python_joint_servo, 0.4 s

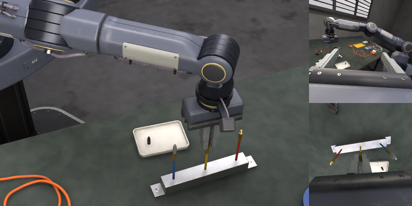R joints -7 80 29 20 132 -88 58, 691 -89 124, 0 -1 -100, -64 -77 0, 7. L joints 63 23 37 99 48 90 65, 413 244 358, 14 -99 -7, -98 -15 14, 110. Torso joints 537. Camera 988 -714 944, -40 57 -72, 82 57 0
right.servo_j([-0.118, 1.391, 0.500, 0.355, 2.303, -1.539, 1.005])
right.gripper.move(0.007)
left.servo_j([1.096, 0.395, 0.644, 1.729, 0.843, 1.567, 1.142])
left.gripper.move(0.110)
torso.move(0.537)

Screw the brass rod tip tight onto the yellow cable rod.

right.servo_j([-0.126, 1.396, 0.475, 0.338, 2.334, -1.551, 1.839])
right.gripper.move(0.000)
